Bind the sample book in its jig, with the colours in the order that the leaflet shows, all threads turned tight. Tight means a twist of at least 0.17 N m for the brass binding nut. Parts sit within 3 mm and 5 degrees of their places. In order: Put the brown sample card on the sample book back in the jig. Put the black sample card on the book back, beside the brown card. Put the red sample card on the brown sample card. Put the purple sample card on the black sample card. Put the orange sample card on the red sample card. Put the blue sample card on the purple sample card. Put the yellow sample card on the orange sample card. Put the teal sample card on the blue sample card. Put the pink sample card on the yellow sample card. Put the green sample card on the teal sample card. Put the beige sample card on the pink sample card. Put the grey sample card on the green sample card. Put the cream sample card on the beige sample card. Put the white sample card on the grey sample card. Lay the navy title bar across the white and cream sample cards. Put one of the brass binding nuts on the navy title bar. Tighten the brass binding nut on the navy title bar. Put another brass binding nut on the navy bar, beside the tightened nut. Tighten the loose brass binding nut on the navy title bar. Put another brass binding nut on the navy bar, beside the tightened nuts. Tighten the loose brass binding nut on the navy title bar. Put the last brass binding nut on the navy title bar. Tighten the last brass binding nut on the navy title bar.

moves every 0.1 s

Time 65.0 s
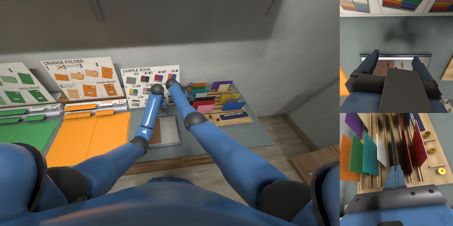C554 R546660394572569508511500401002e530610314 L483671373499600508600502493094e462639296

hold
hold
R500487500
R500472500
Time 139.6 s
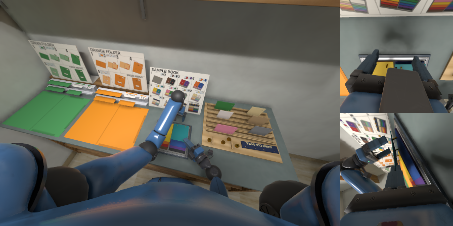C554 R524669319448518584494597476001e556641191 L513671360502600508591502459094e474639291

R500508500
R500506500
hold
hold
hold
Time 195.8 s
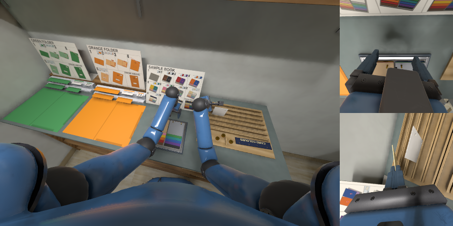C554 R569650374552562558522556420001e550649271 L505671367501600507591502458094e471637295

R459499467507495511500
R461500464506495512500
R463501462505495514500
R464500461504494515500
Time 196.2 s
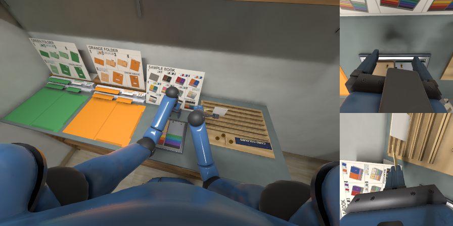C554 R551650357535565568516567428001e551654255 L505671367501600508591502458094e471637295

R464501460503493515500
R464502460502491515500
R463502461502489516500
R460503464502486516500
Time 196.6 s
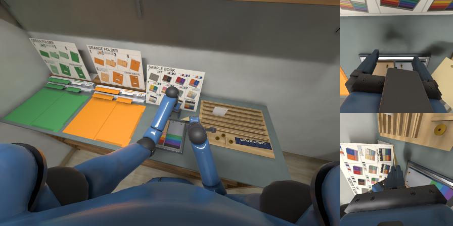C554 R535650340508567574510573433001e556655238 L505671367501600508591502458094e471637295

R457504469502484516500
R456506477503484516500
R454508485505484516500
R453511496507485516500
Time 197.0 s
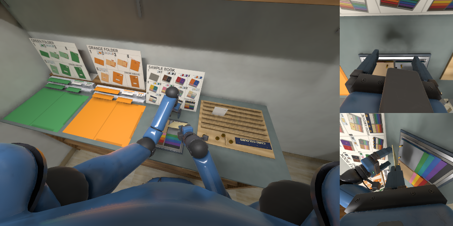C554 R515653331475560576508580440001e563653225 L505671367501600508591502458094e471637295

R453514506509486516500
R456518517511489516500
R462521525512492516500
R473521525510495512500
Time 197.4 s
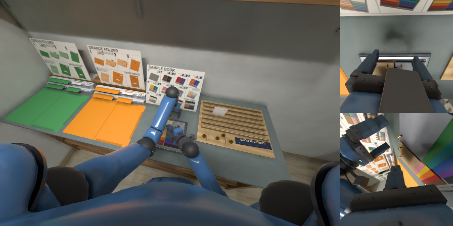C554 R497660339452538579496589454001e564653224 L505671367501600508591502458094e471637295

R484519521507498508500
R490514515505499506500
R495510510503499504500
R498505505
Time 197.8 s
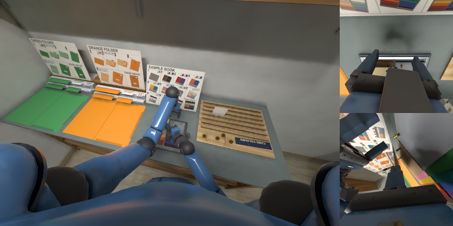C554 R493666344448529580490591460001e562654227 L505671367501600508591502458094e471637295

R499502502501500500500
hold
R500500500
hold
R500503500
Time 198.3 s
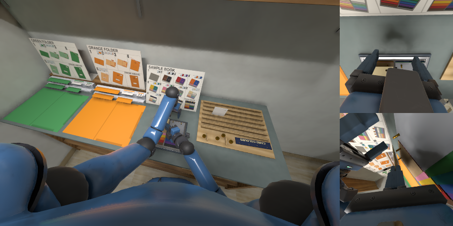C554 R493666345448529580490592461001e562654228 L505671367501600508591502458094e471637295

R501507501
R501509501
R500509500
R500507499
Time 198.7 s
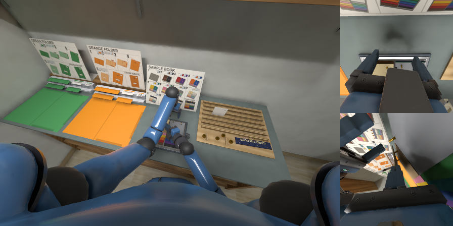C554 R493669345448529580490592461001e562654228 L505671367501600508591502458094e471637295

hold
hold
R500500499499500500521
hold
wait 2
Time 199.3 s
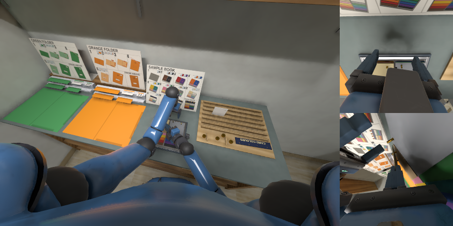C554 R493670345448529580490591461008e562654228 L505671367501600508591502458094e471637295

hold
hold
R500500500500499499500
R500501498501497493500
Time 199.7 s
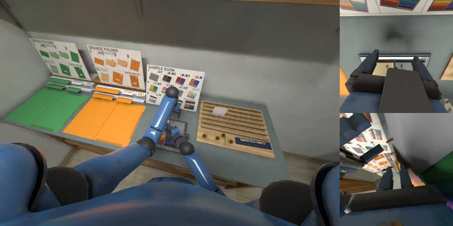C554 R493670345447529580491591460022e562654228 L505671367501600508591502458094e471637295

R500502495502495486500
R500503493502494483500
R501503491502495484500
R503501486502496488500
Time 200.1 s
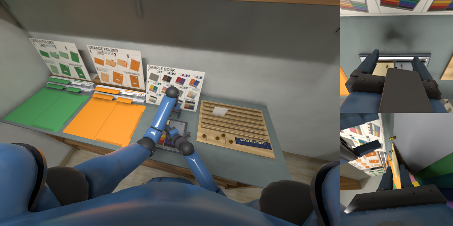C554 R493672341450540576518592464022e562654227 L505671367501600508591502458094e471637295

R507499481501498492500
R515496478501501492500
R525494478501505490500
R539492483500509487500
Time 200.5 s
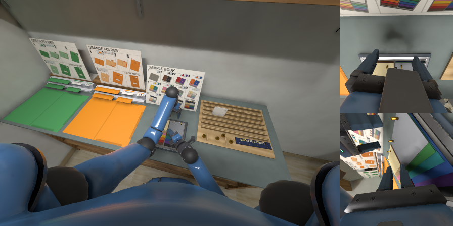C554 R502670332459546579530588464022e568652220 L505671367501600508591502458094e471637295

R550491490500513483500
R555491499498517482500
R556490508496520483500
R554491518494522484500
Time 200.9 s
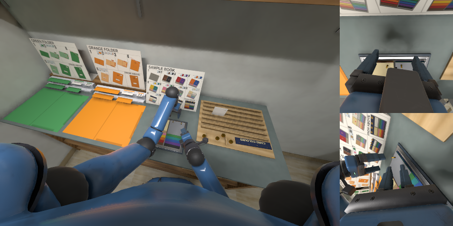C554 R526666333494556583541577451022e569651216 L505671367501600508591502458094e471637295

R551492525493523486500
R547492530492523487500
R545491532491522488500
R543489533490521489500
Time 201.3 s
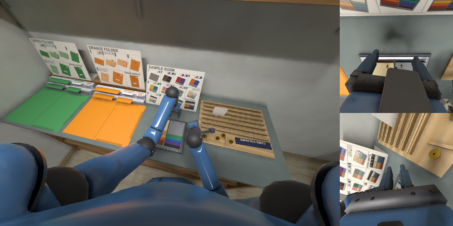C554 R545663343527563573535564432022e558655232 L505671367501600508591502458094e471637295

R543488532490520489500
R543486530489520488500
R543485527488520487500
R542484524488520486500
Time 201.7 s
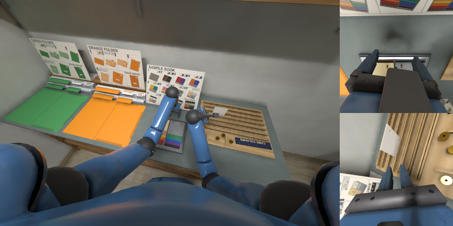C554 R564657356557566549522546414022e550653258 L505671367501600508591502458094e471637295

R540484521487520485500
R536486517487520484500
R531488515486519484500
R525491515485518484500
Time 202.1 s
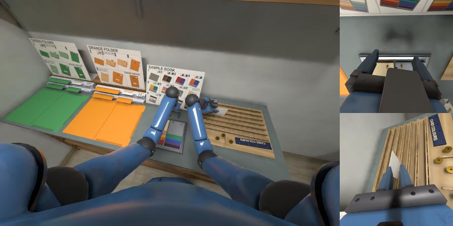C554 R581651365584554511499521402022e547645281 L505671367501600508591502458094e471637295

R520494515485518485500
R513497514486516488500
R509498512488513491500
R506499508491509494500
